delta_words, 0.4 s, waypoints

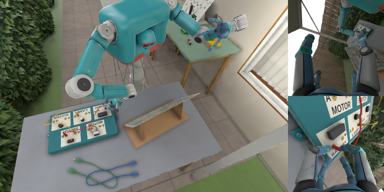R -214 808 518, -70 71 -1, -49 -47 74, 34, tips 0 -24 123, 23 0 123, 0 23 123, -26 0 124. L 347 389 680, -87 7 -49, -42 42 80, 126, tips 0 73 123, 73 0 123, 0 -73 123, -73 0 123. Base. Camera 880, 2 80 60, 100 -3 0

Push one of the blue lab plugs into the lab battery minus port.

R right 31 up 74 away 1 tipaway 0 close 1t500500500i500500500m500500500r502500499 L right 0 B500500500
